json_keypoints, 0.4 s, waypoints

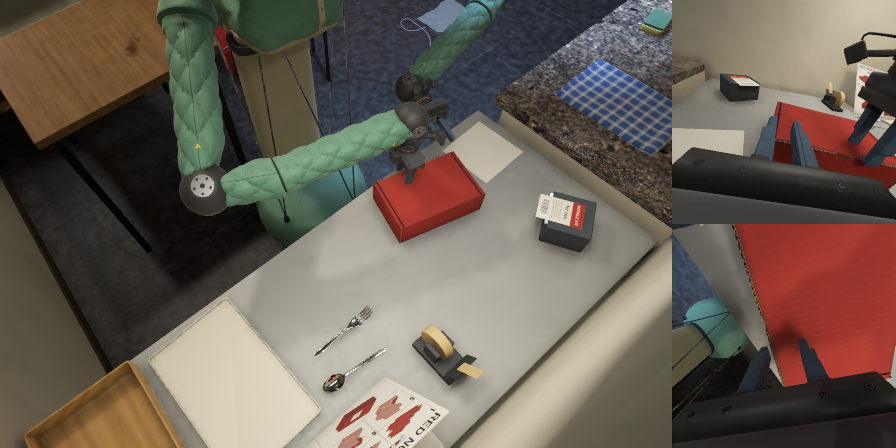R 618 27 90, 0 0 -100, 99 -15 0, 40. L 601 181 115, 99 -13 -7, -13 -99 2, 20. Base. Camera 1205 -504 1151, -45 23 -86, 54 84 -5
{"right": {"points": [617.3, 26.5, 210.1, 588.1, 31.2, 90.0, 647.2, 22.1, 90.2]}, "left": {"points": [482.6, 196.3, 124.1, 598.8, 161.2, 115.8, 603.9, 200.9, 115.0]}, "base": [0.0, 0.0, 0.000]}

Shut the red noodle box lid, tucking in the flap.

{"right": {"points": [617.0, 26.6, 213.4, 588.6, 31.1, 93.1, 647.6, 22.1, 93.6]}, "left": {"points": [487.4, 202.6, 130.3, 603.3, 167.7, 117.7, 608.5, 207.3, 119.4]}}
